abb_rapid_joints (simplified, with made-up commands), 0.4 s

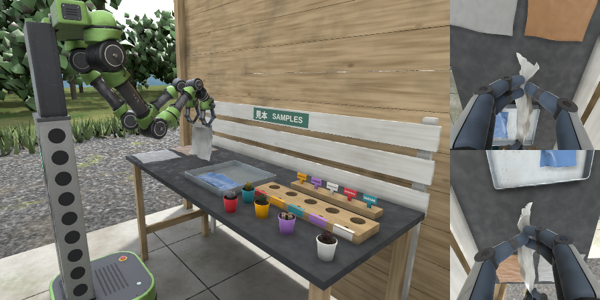R joints -16 28 102 -11 -87 -168, 645 -83 1047, 6 0 -100, -100 0 -6, 0, tips 0 -3 140, 12 5 144, -12 5 144. L joints -16 27 102 -12 -87 -167, 643 84 1047, 6 1 -100, 100 1 6, 0, tips 0 7 142, 12 -9 144, -12 -8 144. Torso joints 654. Base. Camera -247 -1469 1320, 57 78 -25, 81 -59 -1
T_ROB_R: MoveAbsJ [-16.0,27.6,101.5,-10.7,-86.7,-167.7], v10, fine, tool0;
T_ROB_R: g_MoveTo 0.0;
T_ROB_R: Set_thumb [0.0,-2.9,140.3];
T_ROB_R: Set_index [11.5,5.3,144.2];
T_ROB_R: Set_middle [-11.5,5.1,144.0];
T_ROB_L: MoveAbsJ [-16.3,27.4,101.7,-11.7,-87.0,-167.4], v10, fine, tool0;
T_ROB_L: g_MoveTo 0.0;
T_ROB_L: Set_thumb [0.0,6.9,141.7];
T_ROB_L: Set_index [11.5,-8.8,143.9];
T_ROB_L: Set_middle [-11.5,-7.8,143.8];
Set_torso [654.3];
Set_base [0.0,0.0,0.0];

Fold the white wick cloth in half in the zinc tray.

T_ROB_R: MoveAbsJ [-14.8,32.1,93.1,-10.1,-81.4,-167.8], v100, fine, tool0;
T_ROB_R: Set_thumb [0.0,14.7,129.4];
T_ROB_R: Set_index [11.5,-11.5,135.3];
T_ROB_R: Set_middle [-11.5,-11.8,135.1];
T_ROB_L: MoveAbsJ [-15.1,31.9,93.6,-11.3,-81.9,-167.5], v100, fine, tool0;
T_ROB_L: Set_thumb [0.0,-14.1,128.7];
T_ROB_L: Set_index [11.5,9.2,135.4];
T_ROB_L: Set_middle [-11.5,8.8,135.2];
Set_base [0.0,-0.2,0.0];
